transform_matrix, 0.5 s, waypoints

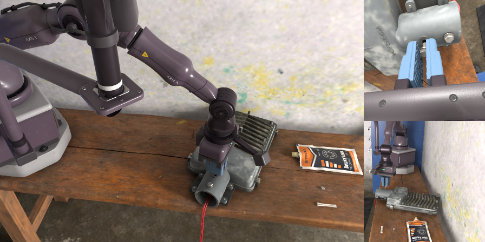R 309 -441 97, 0 0 -100, -91 -42 0, 9. Camera -66 -794 695, 46 58 -67, 79 -61 0
matrix: 0.423 -0.906 -0.001 0.309 -0.906 -0.423 -0.001 -0.441 0.001 0.002 -1.000 0.097; gripper: 0.009

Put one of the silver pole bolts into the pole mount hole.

matrix: 0.423 -0.906 -0.001 0.310 -0.906 -0.423 -0.002 -0.441 0.001 0.002 -1.000 0.090; gripper: 0.007
